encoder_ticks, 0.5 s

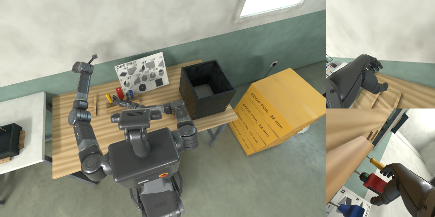R joints 56 15 -94 70 -73 -30 49, 610 70 919, 100 8 0, -8 100 0, 82, tips 15 -1 124, 21 95 125, 4 95 125, -12 96 122, -27 93 108. L joints 79 15 -48 47 12 -73 67, 759 260 1123, 36 1 -93, -70 -66 -28, 47, tips 15 -16 124, 21 -78 126, 4 -78 125, -13 -79 121, -27 -80 109. Torso joints 358. Base. Camera -242 -25 2033, 49 -15 -86, -31 -95 -2
2687,2216,979,2848,1214,1707,2602,82,15,-1,124,21,95,125,4,95,125,-12,96,122,-27,93,108,2947,2219,1499,2584,2184,1219,2812,47,15,-16,124,21,-78,126,4,-78,125,-13,-79,121,-27,-80,109,358,0,0,2048

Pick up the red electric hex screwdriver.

2732,2130,951,2645,1050,1737,2850,81,15,-1,124,21,96,125,4,95,125,-12,95,122,-28,97,106,2946,2219,1499,2587,2184,1218,2812,47,15,-16,125,21,-78,126,4,-78,125,-13,-79,121,-27,-81,109,358,0,0,2048
